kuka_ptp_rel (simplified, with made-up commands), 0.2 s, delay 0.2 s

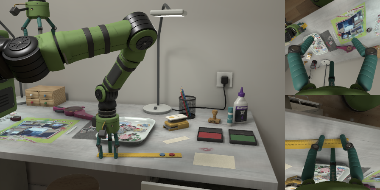R joints -56 119 13 122 78 -43 19, 339 -336 12, 0 0 -100, -60 80 0, 48. L joints 132 -1 -104 64 134 -97 62, 443 -52 409, 0 0 -100, 0 100 0, 102. Torso joints 688. Camera -603 -613 464, 96 15 -23, 16 -99 -1

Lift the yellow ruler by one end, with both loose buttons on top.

R: PTP_REL {A1 3.30, A2 -0.70, A3 -0.96, A4 1.10, A5 1.70, A6 -1.69, A7 -1.29}
R: GRIP(33.9)
